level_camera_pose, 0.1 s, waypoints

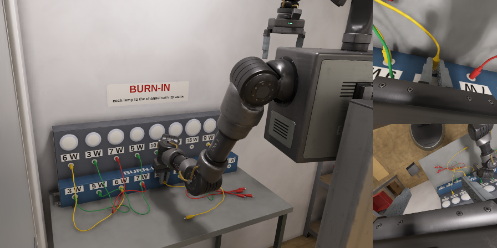R 330 78 1015, 0 100 0, -97 0 -23, 110. L -71 666 1160, -11 97 21, -89 -1 -45, 12. Base. Camera 712, 2 32 95, 100 -5 0
R583519504500600500403500477110 L482667540489597521411499455012 B500500500

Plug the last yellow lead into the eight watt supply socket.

L481667544489597523410500456000
